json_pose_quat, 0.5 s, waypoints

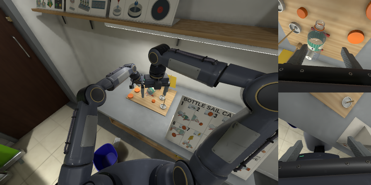R 423 -137 268, 0 0 -100, 0 -100 0, 110. L 662 -125 114, 18 -47 -87, 60 75 -28, 82. Base. Camera 53 -11 676, 69 -9 -72, -12 -99 0
{"right": {"position": [0.423, -0.137, 0.268], "rotation": [0.000, -1.000, 0.000, 0.001], "gripper": 0.110}, "left": {"position": [0.662, -0.125, 0.114], "rotation": [0.161, 0.288, 0.922, -0.202], "gripper": 0.082}, "base": [0.000, 0.000, 0.000]}

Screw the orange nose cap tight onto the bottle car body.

{"right": {"position": [0.424, -0.137, 0.268]}, "left": {"position": [0.663, -0.125, 0.113]}, "base": [0.017, 0.001, -0.046]}
